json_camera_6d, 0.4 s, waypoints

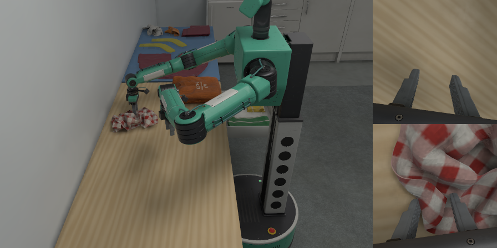R -321 -84 2068, 3 84 54, -3 54 -84, 44. L -78 29 1577, 3 82 57, 40 51 -76, 45. Base. Camera 1896, -3 -82 -57
{"right": {"position": [-0.321, -0.084, 2.068], "rotation": [0.999, -0.012, -0.043, -0.030, 0.538, -0.843], "gripper": 0.044}, "left": {"position": [-0.078, 0.029, 1.577], "rotation": [0.916, -0.249, 0.315, 0.401, 0.513, -0.759], "gripper": 0.045}, "base": [0.000, 0.000, 0.000]}

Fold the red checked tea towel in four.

{"right": {"position": [-0.321, -0.075, 2.074], "rotation": [0.999, -0.012, -0.043, -0.030, 0.538, -0.843], "gripper": 0.044}, "left": {"position": [-0.079, 0.029, 1.577], "rotation": [0.916, -0.249, 0.315, 0.401, 0.513, -0.759], "gripper": 0.045}, "base": [0.000, 0.000, 0.000]}
